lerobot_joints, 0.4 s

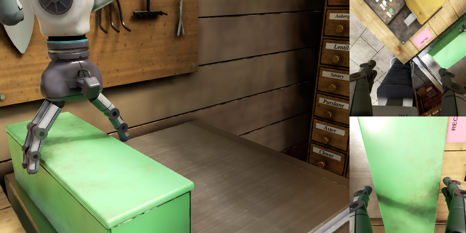R joints -34 128 19 87 -57 66 142, 563 -423 120, 0 0 -100, 68 73 0, 126, tips 0 -83 140, 12 79 143, -12 80 143. L joints 127 5 -95 69 -62 98 -25, 482 -91 348, 0 0 -100, 0 -100 0, 126, tips 0 75 145, 12 -74 147, -12 -74 147. Torso joints 238. Camera 338 58 348, 13 -94 -33, -99 -13 -2
{"right_j1.pos": -33.5, "right_j2.pos": 128.4, "right_j3.pos": 18.7, "right_j4.pos": 86.7, "right_j5.pos": -57.4, "right_j6.pos": 65.5, "right_j7.pos": 142.4, "right_grip.pos": 100, "right_thumb_x.pos": 0.0, "right_thumb_y.pos": -83.1, "right_thumb_z.pos": 140.5, "right_index_x.pos": 11.5, "right_index_y.pos": 79.5, "right_index_z.pos": 143.2, "right_middle_x.pos": -11.5, "right_middle_y.pos": 79.5, "right_middle_z.pos": 143.1, "left_j1.pos": 127.4, "left_j2.pos": 5.3, "left_j3.pos": -95.2, "left_j4.pos": 69.1, "left_j5.pos": -61.6, "left_j6.pos": 98.3, "left_j7.pos": -25.5, "left_grip.pos": 100, "left_thumb_x.pos": 0.0, "left_thumb_y.pos": 75.1, "left_thumb_z.pos": 145.5, "left_index_x.pos": 11.5, "left_index_y.pos": -74.0, "left_index_z.pos": 146.6, "left_middle_x.pos": -11.5, "left_middle_y.pos": -74.0, "left_middle_z.pos": 146.5, "t1.pos": 237.7}

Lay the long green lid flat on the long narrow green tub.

{"right_j1.pos": -29.0, "right_j2.pos": 127.6, "right_j3.pos": 19.7, "right_j4.pos": 87.1, "right_j5.pos": -57.5, "right_j6.pos": 70.7, "right_j7.pos": 142.8, "right_grip.pos": 100, "right_thumb_x.pos": 0.0, "right_thumb_y.pos": -86.8, "right_thumb_z.pos": 138.1, "right_index_x.pos": 11.5, "right_index_y.pos": 85.8, "right_index_z.pos": 139.4, "right_middle_x.pos": -11.5, "right_middle_y.pos": 85.8, "right_middle_z.pos": 139.4, "left_j1.pos": 127.4, "left_j2.pos": 5.4, "left_j3.pos": -95.2, "left_j4.pos": 69.2, "left_j5.pos": -61.6, "left_j6.pos": 98.2, "left_j7.pos": -25.4, "left_grip.pos": 100, "left_thumb_x.pos": 0.0, "left_thumb_y.pos": 75.1, "left_thumb_z.pos": 145.5, "left_index_x.pos": 11.5, "left_index_y.pos": -74.0, "left_index_z.pos": 146.6, "left_middle_x.pos": -11.5, "left_middle_y.pos": -74.0, "left_middle_z.pos": 146.6, "t1.pos": 238.2}
